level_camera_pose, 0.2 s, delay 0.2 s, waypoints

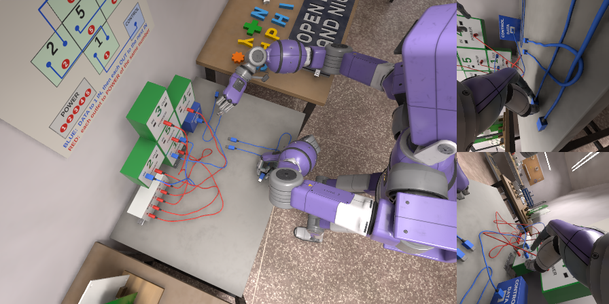R -34 901 516, -60 77 -21, -17 -38 -91, 13, tips 15 27 124, 15 67 126, 7 44 74, -10 41 66. L 135 1082 312, -34 69 -64, 89 2 -45, 4, tips 14 -34 125, 15 -63 126, 6 -43 74, -10 -40 66. Base. Camera 1094, -1 93 36, 100 1 0
R492725379440577479483462409013t500500500i500500500m500500500r500500500 L534771328466569436589502455004t500500500i500500500m500500500r500500500 B500500500

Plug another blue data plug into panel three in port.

R491725379440577479483462409013t501500501i500501500 L534771328466569436589501455000t502497499i501505500
